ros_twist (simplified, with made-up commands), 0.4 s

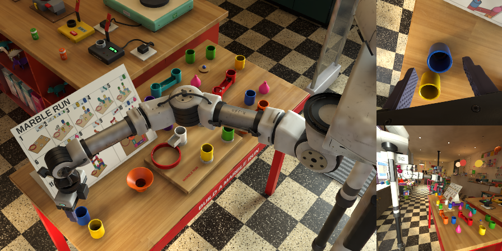R 821 279 86, 0 -1 -100, 29 -96 1, 68. Base. Camera 239 679 1145, 31 -59 -74, -89 -46 0

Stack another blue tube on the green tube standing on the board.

twist: {linear: {x: 0.001, y: 0.000, z: -0.086}, angular: {x: 0.02, y: 0.01, z: 0.00}}
gripper: {position: 0.068}
cmd_vel: {linear: {x: 0.000, y: 0.000}, angular: {z: 0.000}}
